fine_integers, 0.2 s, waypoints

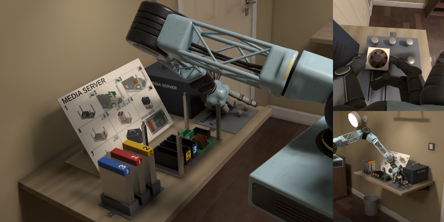R 720 -379 40, 11 -66 -74, -99 -17 1, 57, tips 0 -70 177, 30 128 154, 0 10 175, -30 -25 119. Base. Camera -202 776 796, 66 -59 -46, -70 -71 -8
71990,-37908,4038,19653,-16493,7434,5674,0,-7030,17677,3034,12797,15385,0,974,17545,-3034,-2503,11903,0,0,0

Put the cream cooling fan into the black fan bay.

72019,-37905,5365,19717,-16559,7372,4216,0,-6612,17765,3034,12806,15375,0,375,17281,-3034,-2547,11965,1,0,0
